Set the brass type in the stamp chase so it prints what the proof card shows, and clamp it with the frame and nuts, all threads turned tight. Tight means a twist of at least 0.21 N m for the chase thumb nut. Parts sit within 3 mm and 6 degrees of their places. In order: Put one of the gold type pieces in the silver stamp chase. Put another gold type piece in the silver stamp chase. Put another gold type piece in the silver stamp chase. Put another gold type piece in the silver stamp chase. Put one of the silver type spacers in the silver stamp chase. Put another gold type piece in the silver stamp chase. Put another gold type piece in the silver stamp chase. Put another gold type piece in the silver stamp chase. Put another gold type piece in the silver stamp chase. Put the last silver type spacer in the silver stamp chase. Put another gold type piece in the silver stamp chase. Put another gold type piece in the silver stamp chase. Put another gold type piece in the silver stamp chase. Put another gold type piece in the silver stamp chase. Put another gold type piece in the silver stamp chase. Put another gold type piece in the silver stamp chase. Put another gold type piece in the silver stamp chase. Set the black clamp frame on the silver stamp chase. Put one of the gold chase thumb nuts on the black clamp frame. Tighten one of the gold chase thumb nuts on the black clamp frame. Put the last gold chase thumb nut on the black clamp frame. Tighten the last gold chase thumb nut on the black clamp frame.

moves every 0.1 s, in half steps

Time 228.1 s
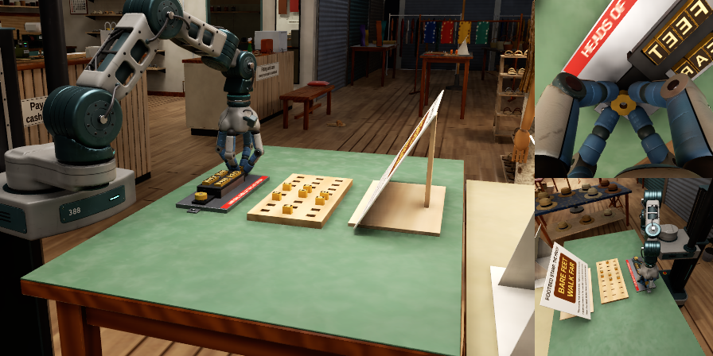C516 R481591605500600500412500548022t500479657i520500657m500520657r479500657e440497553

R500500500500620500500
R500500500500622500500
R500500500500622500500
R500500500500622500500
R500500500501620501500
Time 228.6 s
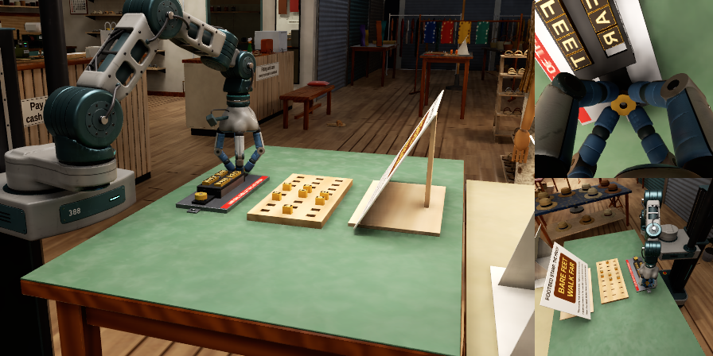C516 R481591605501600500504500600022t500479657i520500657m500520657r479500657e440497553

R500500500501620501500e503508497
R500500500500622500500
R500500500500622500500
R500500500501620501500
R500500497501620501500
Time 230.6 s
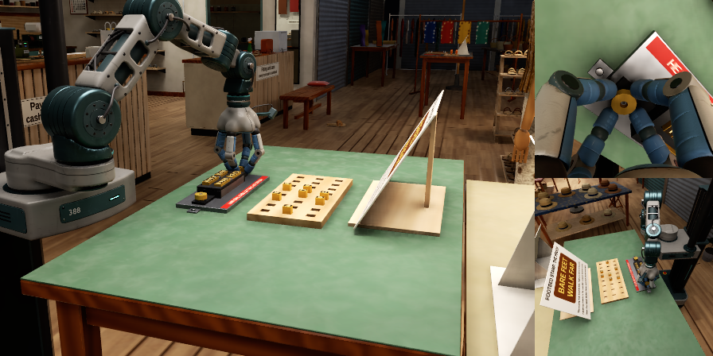C516 R481591605500600499465500406028t500476657i523500658m500523657r477500657e440498553

Rm500501500
hold
R500498500501478499500t500501500
R500492500500440500500
R500488500500408500500t500499500i502500500m500501500r499500500
R500490500500390500500m500502500
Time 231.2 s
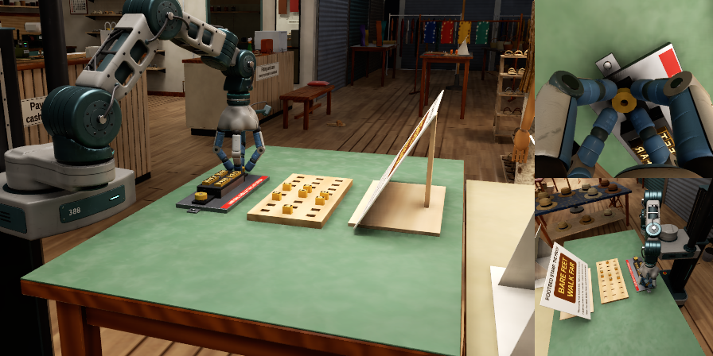C516 R481590605500600500503500400028t500477657i523500658m500523657r476500657e439497553

R500494500500380500500
R500498500500378500500r499500500
R500500500500378500500
R500500500500378500500e501506499
R500500500499378499500
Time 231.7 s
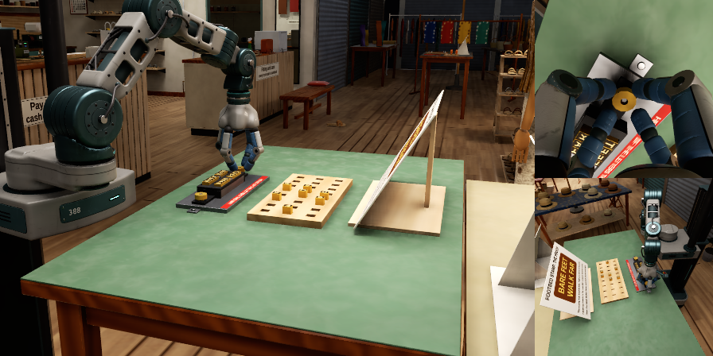C516 R481589605500600500590500457031t500475657i525500658m500525657r475500657e439496553

R499500499499378499500
R500500500500378500500
R501500499499378501500
R500500500497378500500
R499500501499378499500e499506499
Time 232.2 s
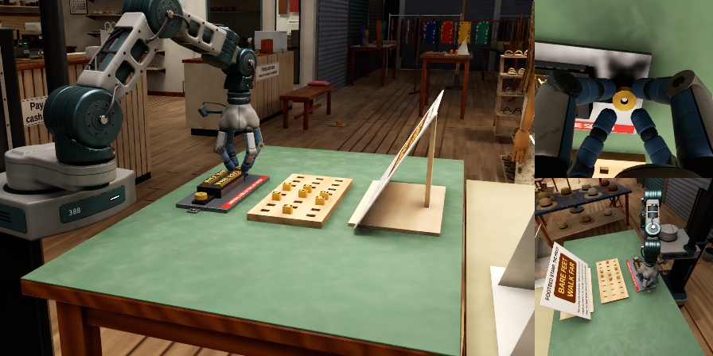C516 R481589605500600500578500562031t500475657i525500658m500525657r475500657e440496553

R500498500500378500500
R500498497500378500500
R500500500500378500500
R499500501499378499500
R500500500499378499500
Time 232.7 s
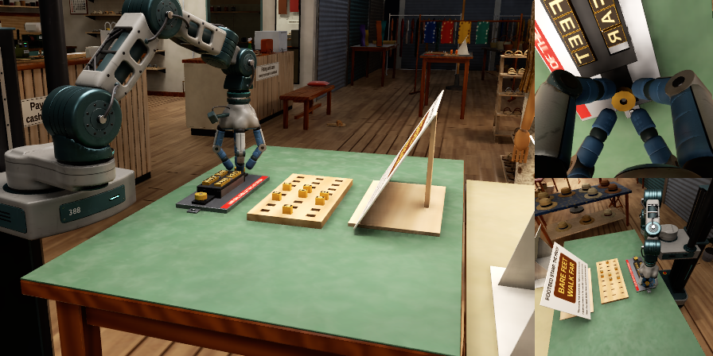C516 R481589605500600500478500598031t500475657i525500658m500525657r475500657e439496553

R500500500500378500500
R500500500500378500500e500504497
R500498500499378499500
R499500499499376499500
R500504500500378500500
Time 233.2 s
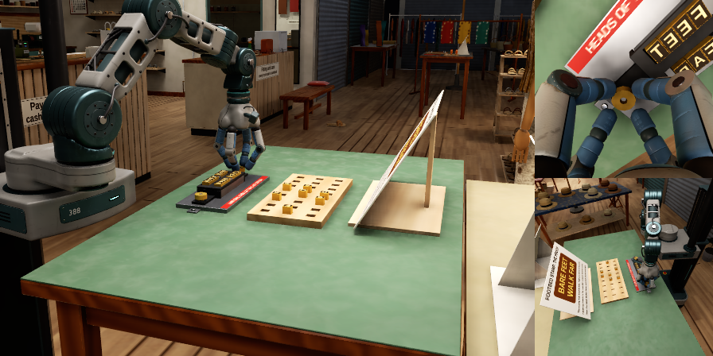C516 R481589605500600500403500523031t500475657i525500658m500525657r475500657e439496553

R500508500500384500500
R500510500500392500500
R500508500500422500500t500504500i495500500m500496500r504500500
R500504500500464500500
R499500499500514500500i495500500
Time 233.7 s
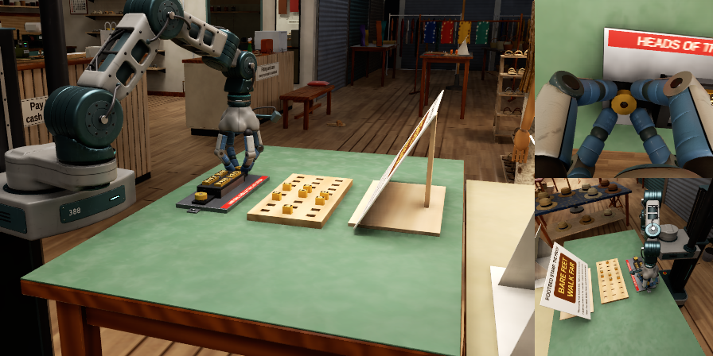C516 R481591605500600500415500448026t500478657i522500658m500523657r477500657e440497554

R499500499500560500500t500504500i495500499m500496500r504500500
R500500500500594500500t500499500i499500499m500496500r504500500
R500500500500612500500t500501500i498500499m500499500r501500500
R500500500500620500500t500504498i492500497m500494497r506500497
R500500500500622500500t500509496i486500494m500489494r511500494e498510496
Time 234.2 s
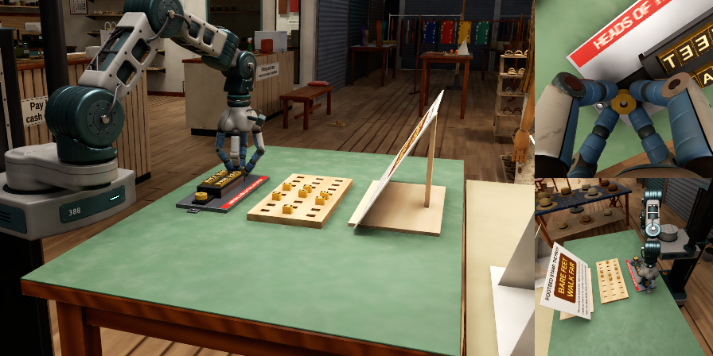C516 R481591605500600500403500526024t500478658i521500658m500521658r479500658e440496554

R500500500500622500500t500510495i483500492m500485492r515500492
R499500499500620500500m500486493r514500493
R500500500500620500500
R500500500500622500500
R500500500500622500500e500504497
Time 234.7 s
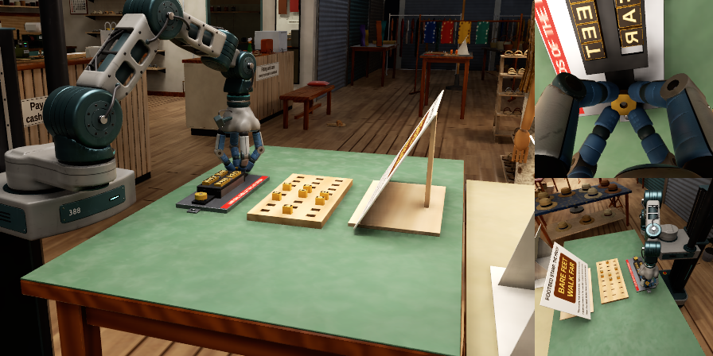C516 R481591605501600500480500598021t500480657i520500657m500520657r480500657e440497554

R500500500501622501500
R499500499501622501500
R499500499500620500500
R499500499500620500500
R499500499500622500500
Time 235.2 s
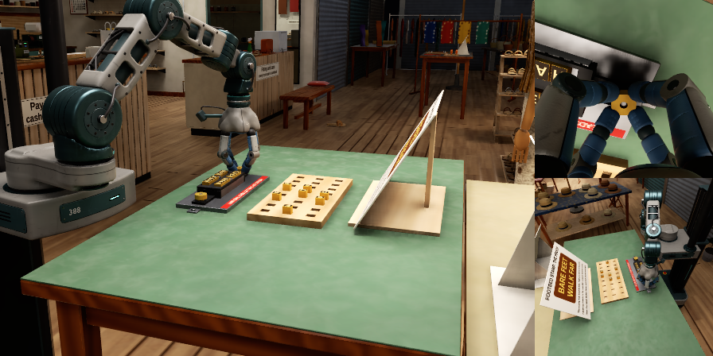C516 R481591605500600500579500562021t500480657i520500657m500520657r480500657e440497553

R499500499500622500500e500504497
R500500500500622500500
R499500499503620500500
R499500499501620501500
R499500499500622500500
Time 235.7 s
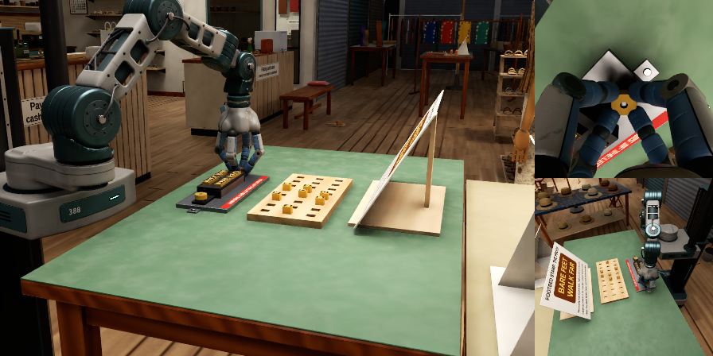C516 R481591605500600500590500457021t500480657i520500657m500520657r480500657e440497553

R500500500500622500500
R500500500500622500500e498504496
R500500500500620500500
R500500500500616500500
R500500500501606499500
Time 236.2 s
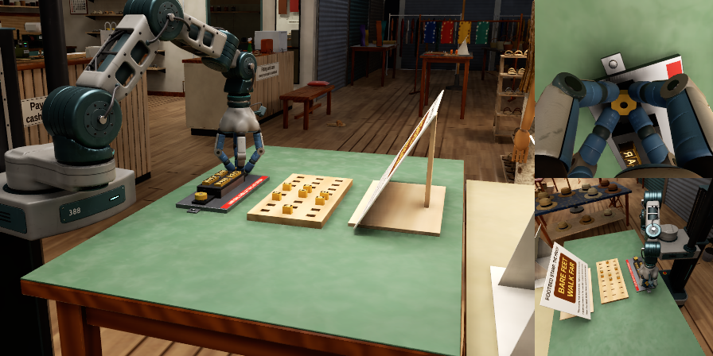C516 R481591605500600499503499400021t500480657i520500657m500520657r480500657e440497554

R500500500501580499500t500504499i492500497m500493497r507500497
R500500500500542500500t500499500i501500500m500499500r501500500
R500500500500514500500t500498500i502500500m500502500r498500500
Rt500497500i503500500m500503500r497500500
R500500500
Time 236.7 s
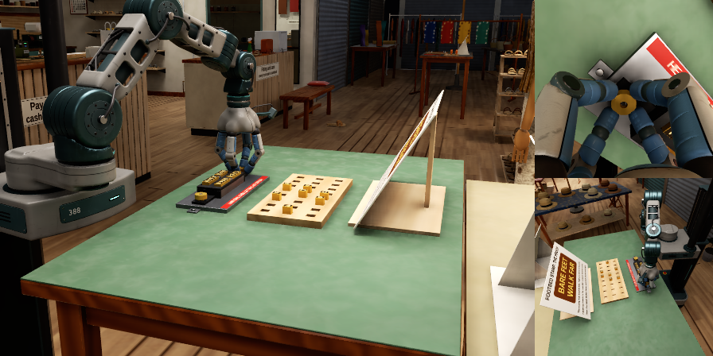C516 R481591605501600500466500406027t500477657i523500658m500522657r477500657e440497553

hold
Ri502500500m500502500r499500500
R500498500500494500500t500499500r498500500
R500494500500460500500m500502500
R500488500500422500500t500499500
R499490499500396500500e498500496
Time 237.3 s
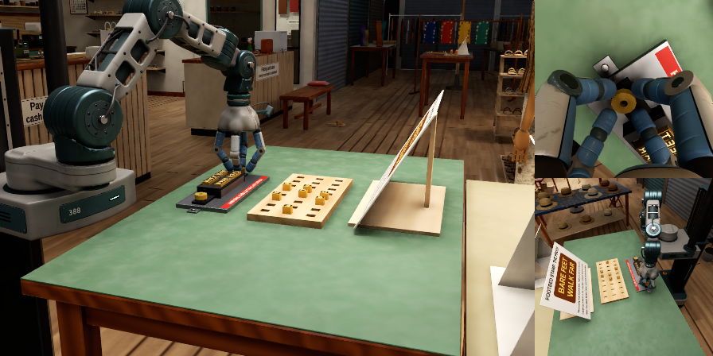C516 R481590605501600500494500400031t500475657i525500658m500525657r475500657e440496553

R499494499500384500500e500504497
R500498500500380500500
R500498500500378500500
R500500500499378499500
R500500500499378499500
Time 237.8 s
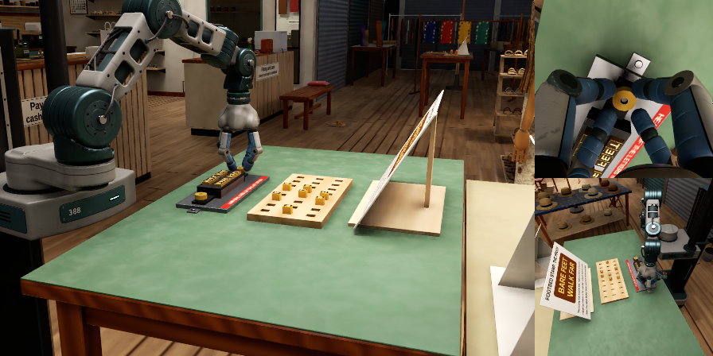C516 R481589605500600500586500448031t500475657i525500658m500525657r475500657e439496553

R500500500499378501500
R500500500499378501500e501504499
R500500500500378500500
R499500499500378500500
R500500500500378500500
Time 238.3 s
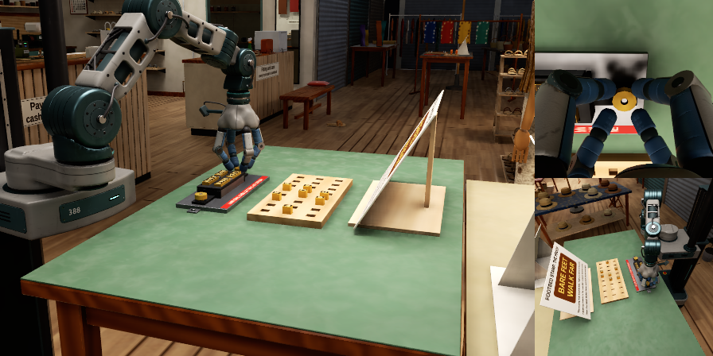C516 R481589605500600500584500554031t500475657i525500658m500525657r475500657e439496553

R500500500499378499500
R500500500499378499500e499504501
R500500500500378500500
R500500500500378500500
R500498500500378500500
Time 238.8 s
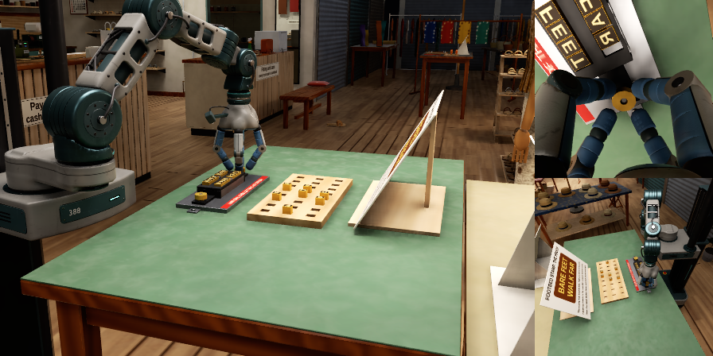C516 R481589605500600500488500599031t500475657i525500658m500525657r475500657e439497553

R500500500499378499500
R500500500499378499500
R500500500500380500500
R500500500500380500500e500506497
R500502500500378500500
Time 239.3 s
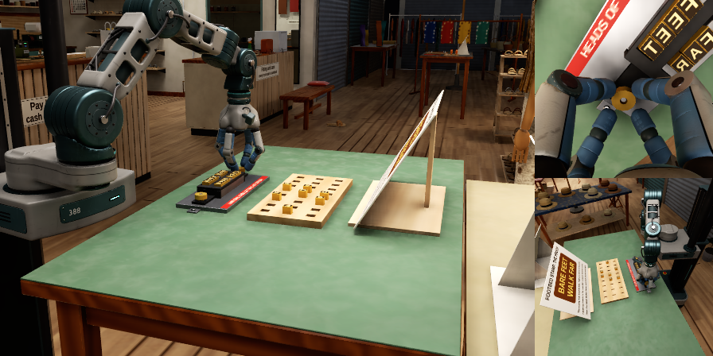C516 R481589605500600500406500534031t500475657i525500658m500525657r475500657e440497553

R499506499499378499500
R500508500500388500500
R500510500500404500500t500504500i494500499m500496500r504500500
R500506500501444499500
R500502500501488499500t500504500m500496500
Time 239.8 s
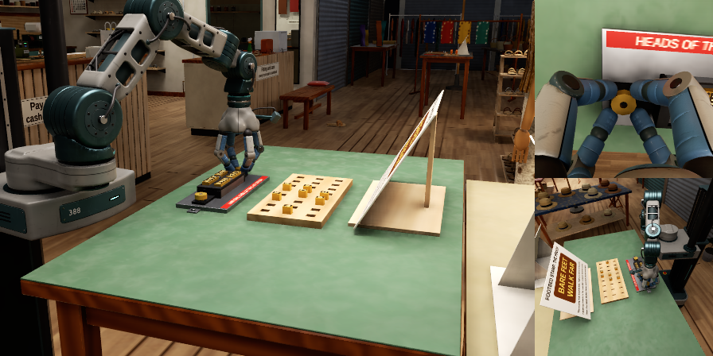C516 R481591605500600500414500448026t500478657i522500657m500523657r477500657e440497554

R499500499500540500500t500504500i501500500m500496500r504500500
R500500500500578500500t500499500i501500500m500496500r504500500
R500500500500604500500t500501499i497500499m500498499r502500499
R500500500500616500500t500505497i489500495m500493496r507500496e498506496
R500500500500620500500t500510496i484500493m500488494r512500494
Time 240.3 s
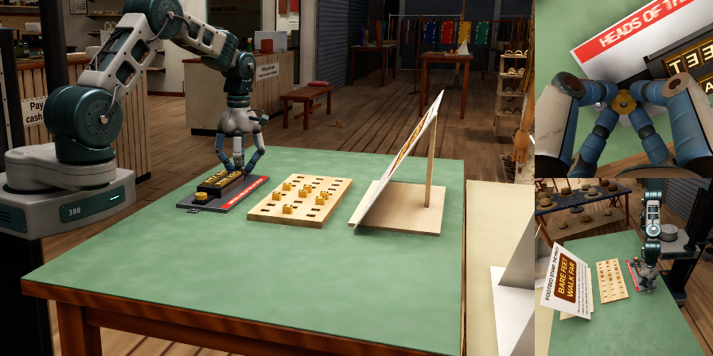C516 R481591605500600500401500515023t500479657i521500657m500521657r479500657e440497553

R500500500500622500500t500510496i484500493m500486493r514500493
R500500500501622501500
R500498500501622501500
R500498500500622500500
R500500500500622500500e500504500
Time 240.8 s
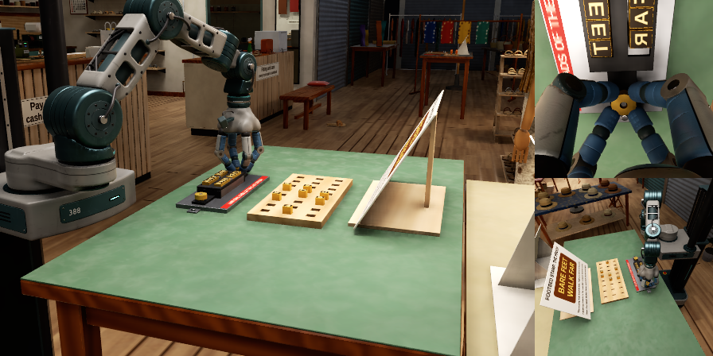C516 R481591605500600500470500595021t500480657i520500657m500520657r480500657e440497554

R500498500500620500500
R500498500500620500500
R500500500500622500500
R499498499503622500500
R499498499503620500500e500504494
